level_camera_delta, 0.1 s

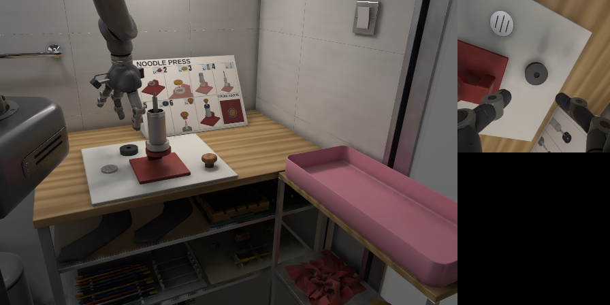R -310 361 1080, -3 99 15, -69 -13 72, 68, tips 0 -47 175, 30 125 157, 0 45 178, -30 124 157. Base. Camera 497, 1 40 92, 100 -2 0

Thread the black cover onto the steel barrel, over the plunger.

R489538512491457493501t500500500i500500500m500501500r500499501 B500500500
